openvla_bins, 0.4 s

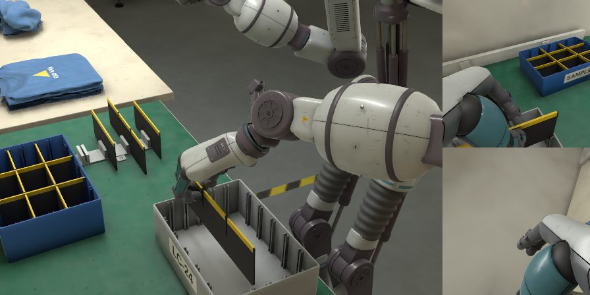R -240 -420 1483, -63 36 -69, -78 -33 53, 119, tips 21 -14 152, 30 130 154, 6 130 155. L -44 79 1095, -15 56 81, 92 -21 32, 0, tips 23 -49 151, 30 -68 152, 7 -67 149. Camera 812, 0 -85 -53

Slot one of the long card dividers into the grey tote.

128 128 128 128 128 128 255 128 128 128 128 128 128 128 128 128 129 149 138 134 126 130 0 128 128 128 128 128 128 128 128 128
